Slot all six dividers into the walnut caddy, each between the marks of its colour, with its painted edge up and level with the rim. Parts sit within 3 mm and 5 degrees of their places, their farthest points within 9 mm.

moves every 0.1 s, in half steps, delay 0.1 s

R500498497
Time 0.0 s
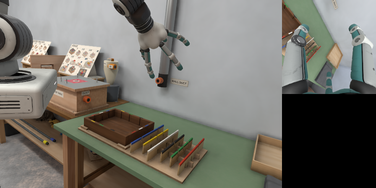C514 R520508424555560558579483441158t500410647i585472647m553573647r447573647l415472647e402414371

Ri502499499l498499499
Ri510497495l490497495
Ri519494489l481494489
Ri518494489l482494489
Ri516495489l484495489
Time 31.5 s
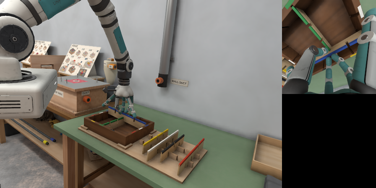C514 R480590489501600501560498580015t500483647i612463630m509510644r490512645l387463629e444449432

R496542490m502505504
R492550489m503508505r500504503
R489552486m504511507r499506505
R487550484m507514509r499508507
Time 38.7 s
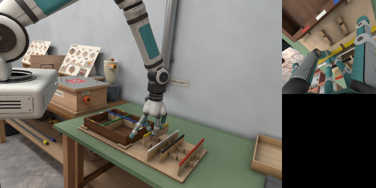C514 R517586433500600500580500441002t500492646i600467640m505507647r494507647l399467639e463441403

R500466497500458500500i494502503l501501501
R500488497500448500500
R500498497500432500500
R499498499500418500500i495502502r515480483
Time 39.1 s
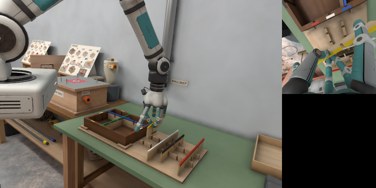C514 R518581433500600500596500471002t500492646i593470643m505507647r494507647l400468640e461439402

R497498497500410500500
R497498497500408500500
R500498497500408500500
R500498497500410500500
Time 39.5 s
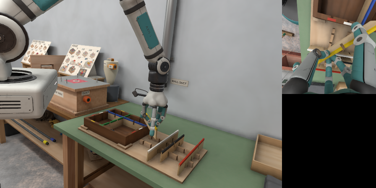C514 R517581433500600500593500536002t500492646i590471645m505507647r494507647l400468640e461439402

R499498499500410500500
R499498499500410500500
R499498499500418500500
R497498500500430500500
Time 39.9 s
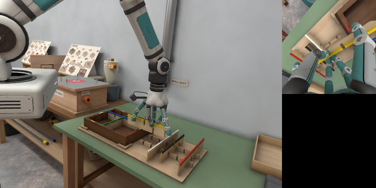C514 R518581433500600500552500585002t500492646i589471645m505507647r494507647l400468640e461439402

R490498510500448500500
R478498524500464500500
R466498542500468500500t500527479r516481483
R454496556499466501500
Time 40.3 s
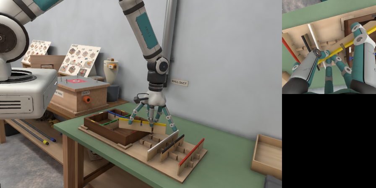C514 R515581437500600500518500598002t500492646i589471645m505507647r494507647l400468640e459439405

R444498571500462503500
R438498580500460503500
R435498583501460501500
R434498584501460501500
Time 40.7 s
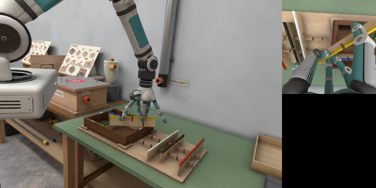C514 R503581453499600499490501599002t500492646i589471645m505507647r494508647l400468640e453439413

R434498584501460501500
R434498584500460503500
R435498583500462503500
R435498583500462503500
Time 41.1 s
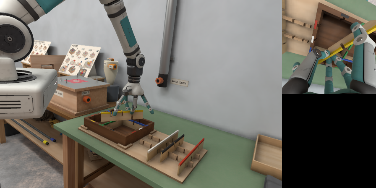C514 R489581472498600498461501592002t500492646i589471645m505507647r494508647l400468640e447441422

R435496583501460501500
R435498583501460501500
R442502573503460503500t499527479m485477480r515482484
R453504560501462504500
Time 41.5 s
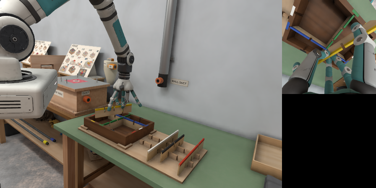C514 R475581490498600498436501577002t500492646i589471645m505507647r494508647l400468640e440445431

R466508542501468501500
R476512529501474501500
R487512513
R496510501501496501500
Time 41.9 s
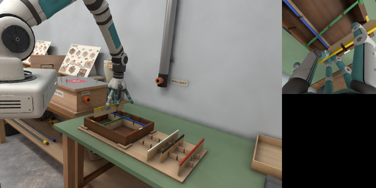C514 R469583499497600497421499561002t500492646i589471645m505507647r494508647l400468640e438449435

hold
R500500497
hold
hold
hold
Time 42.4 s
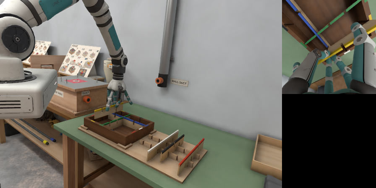C514 R469585499497600498420499561002t500492646i589471645m505507647r494508647l400468640e439450436

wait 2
R497498494504500499500
R497498491507502496500
R499502493507502496500
R497506494t499527478m484477479r515483485
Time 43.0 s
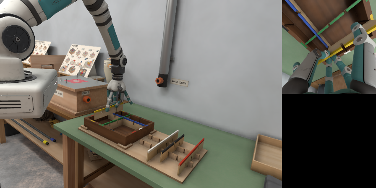C514 R468585498499600502421498561002t500492646i589471645m505507647r494508647l400468640e438448434

R497508497
R497506497499500501500
R496506499497498503500
R497508500496496504500
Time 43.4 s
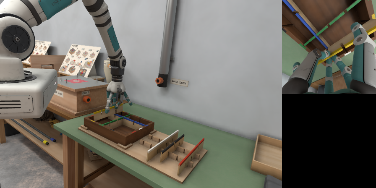C514 R468587498498600501421498561002t500493645i589471645m505508647r494508648l400468640e439449435

R499512501
R503514500497500500500t499526479m484475478
R501514499497502500500
R500512497
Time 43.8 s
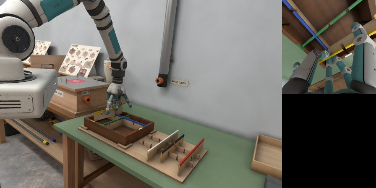C514 R468590499496600498420498560002t500493645i589471645m505508647r494508648l400468640e440453437

R499514496
R499514496
hold
Rt499525480
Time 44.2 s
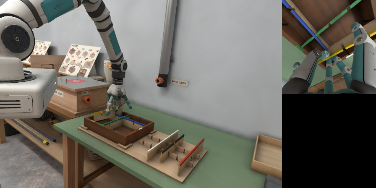C514 R468592499496600498421498561002t500493645i589471645m505508647r494508648l400468640e440454438

R499504496
hold
Rt499520486m487480484r511486489
Rt500507496m495493496r504495497
Rt500499500m500501500r500501500
hold
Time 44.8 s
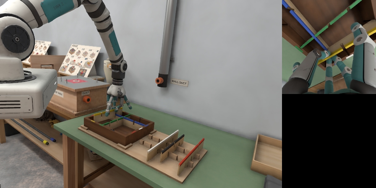C514 R468592499496600498421498561004t500492645i589471645m506509648r493509648l400468640e440454438

Rt500499499m500500499r500500499
Rm500500499r500500499
Rt500497500i502499499m502502499r499502499l499500499
Rt500492500i509497496m504504499r497504499l495498496
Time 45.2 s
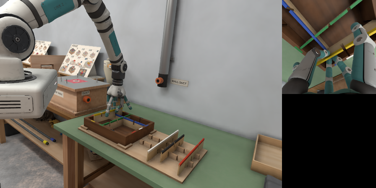C514 R468593499496600498421498561008t500490645i589471645m507511648r492511648l400468640e440454438

Rt500491501i513496493l491497493
Rt500495501i513496492l492497494
Ri512496491m501501500r499501500
Rt500501501i511496491l496498496
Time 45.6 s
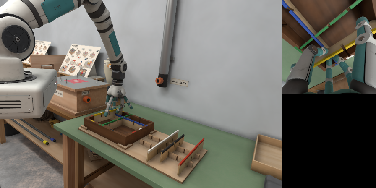C514 R468593499496600498421498561019t500482646i603467637m510514647r490514647l393466635e440454438

R500496497l496498496
R500494497i506498496
R499490499
R499480499l497499498
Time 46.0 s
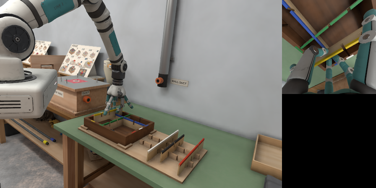C514 R468592499496600498421498561018t500483647i613463629m510514647r490514647l393465634e440454438

R500470497
R506470494503500494500i501500499l496499497
R511480492504498493500l496499496
R511492492503498494500
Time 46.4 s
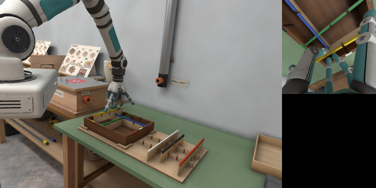C514 R470587498499600500420499560018t500483647i611464630m510514647r490514647l389464631e439450435

R511502494l497499497
R504518496
R501530496
R499534496
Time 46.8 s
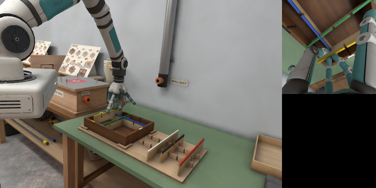C514 R471589498500600500420500560016t500483647i611464631m510512646r491513646l389464631e440451436

R499536496
R499534496m500502501
R499532496
R499522496r499502501
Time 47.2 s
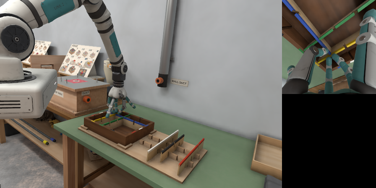C514 R471595498500600500420500560016t500484646i611464631m510513646r491513646l388464630e441455438

R497518494t500499501m500502501
Rt500498501
Rr498502501
R497516494m500503502
R497500494r498502502
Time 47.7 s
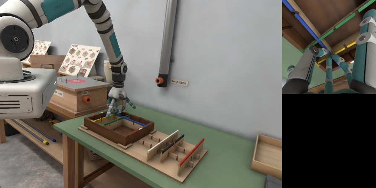C514 R471595498501600500420500560016t500484646i611464631m510513646r491513646l388463630e441455438

R499482493
R510472485t500498502
R523468472t500500501m501500500r500499500
R539478454t500501500m500499499r501499499
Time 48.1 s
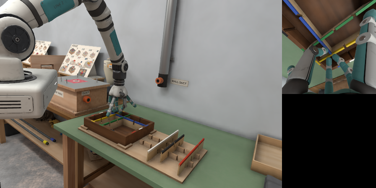C514 R474591495500600500420500560021t500482648i611464631m510516648r489515648l388463630e441451435

R552486441t500501499m500498499
R562494429r501499499
R570496420
R575498416
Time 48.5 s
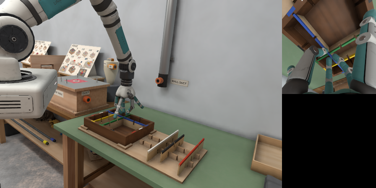C514 R487589481500600500420500560018t500483647i611464631m510514647r490514647l388463630e448448428

R576498418
R573498417
R573498417
R575498416
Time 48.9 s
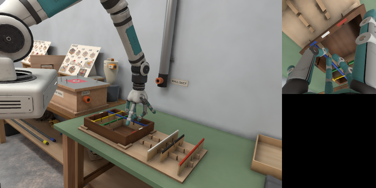C514 R503589464500600500420500560018t500483647i611464631m510514647r490514647l388463630e457447419

R575498416
R575498416
R576498418
R576498418
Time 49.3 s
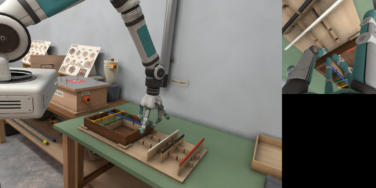C514 R519589446500600500420500560018t500483647i611464631m510514647r490514647l388463630e465448410

R573498417
R573498417
R573498417
R575498416
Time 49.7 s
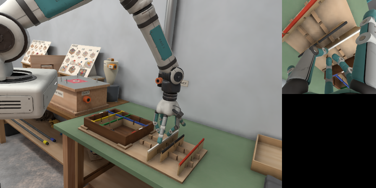C514 R536589429500600500420500560018t500483647i611464631m510514647r490514647l388463630e473451401

R573500417
R565502426
R555506438
R539512457
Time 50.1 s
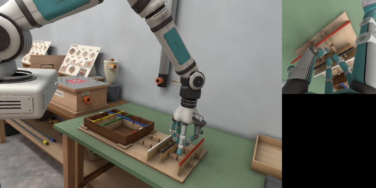C514 R550590413500600500420500560018t500483647i611464631m510514647r490514647l388463630e479456393

R524516471
R513514485
R503512494
R499506499
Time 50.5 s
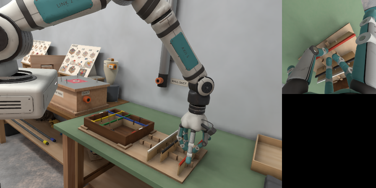C514 R554593409500600500420500560018t500483647i611464631m510514647r490514647l388463630e482460391

hold
hold
R499514499
R499530499
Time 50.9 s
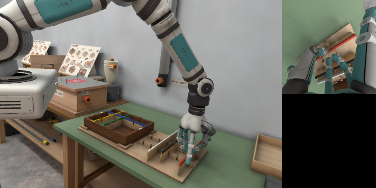C514 R554595409500600500420500560018t500483647i611464631m510514647r490514647l388463630e483461391

R499530499
R499518499
R497508497
hold
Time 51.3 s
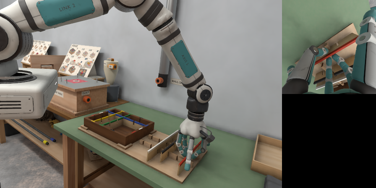C514 R553600409500600500420500560018t500483647i611464631m510514647r490514647l388463630e484464391

hold
Rt500502500m499498500r501499500l499500499
Rt500505500m497496500r503496500
Rt500505500m497496500
Rt500505500m497496500r503496500
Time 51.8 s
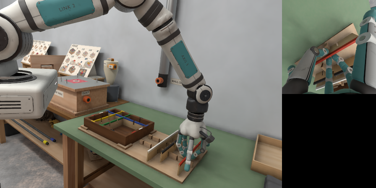C514 R553600409500600500420500560012t500487647i611464631m508511647r492511647l389464631e484464391

Rt500505500m496495500r503495500
Rt500505500m496495500r503496500
Rt500501500m496495501r504495500
R499500499t500507496i501500499m496494496r504495496
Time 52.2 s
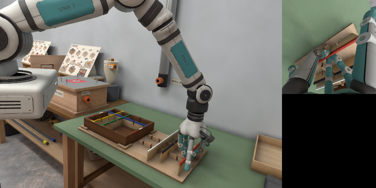C514 R553600409500600500420500560006t500490648i611464631m506508649r493509648l389464631e484464391

Rt500517488i498500501m490487488r510487489l501500501
Rt500527480i496501504m485480480r515481482l504501503
R499496499t500527478i494502505m484479479r516480481l506502505
R499480499t500527480i494502504l507502506
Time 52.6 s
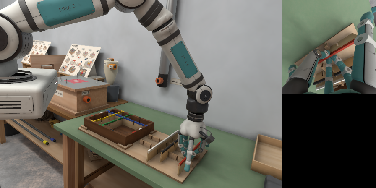C514 R553600409500600500420500560002t500492646i607465635m505507647r494507647l393465634e484464391

R499462499t500526480i495502504r515480482l506502505
R499440499i494502504l506502505
R496426499500502500500i494502504
R486430505500510500500
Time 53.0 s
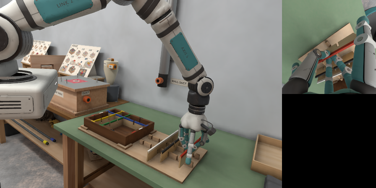C514 R553589409501600500420500560002t500492646i599468640m505508647r494508647l400467640e480456391

R472448517500518500500i495501503
R453468529500528500500i496501502
R440480539500534500500
R426490547500538500500i497501502m484478480r514480482
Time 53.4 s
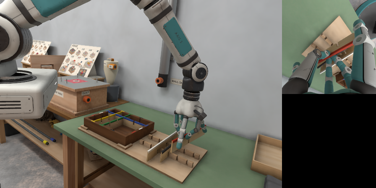C514 R545581415501600500433501574002t500492646i594469643m505508647r494508647l400467640e473448393

R416494554501538499500i497501502
R412498558500538497500
R412498558500538500500i499500500r514480483
R413498557500538500500
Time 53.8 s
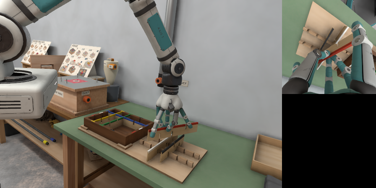C514 R526580428502600499457502590002t500492646i592470645m505508647r494508647l400467640e464441399

R414498555501538499500
R412498555501538499500i498501500
R412498555501538499500
R412498555501538499500
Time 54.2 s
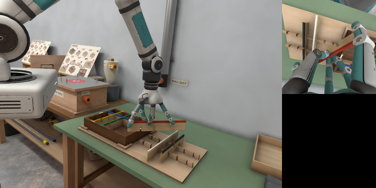C514 R508580440503600499483502599002t500492646i590471644m505508647r494508647l400467640e455437406

R413498557503538500500
R413498557503538500500
R413498557501538499500
R412498555501538499500
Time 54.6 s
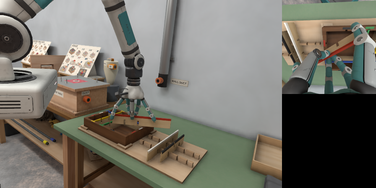C514 R490580453504600498512501599002t500492646i589471644m505508647r494508647l400467640e446434412

R412498555501538499500
R413498557503538500500
R414498555503538500500
R424502549501538499500
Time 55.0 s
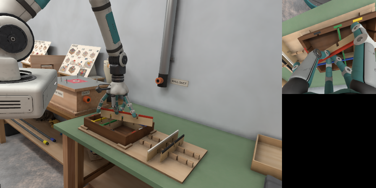C514 R471581466505600498539500592002t500492646i589471644m505508647r494508647l400467640e437434418

R436504540501536499500
R453510529503532500500
R467512518503524500500i499500501m484477479r513480484
R484512507501514499500
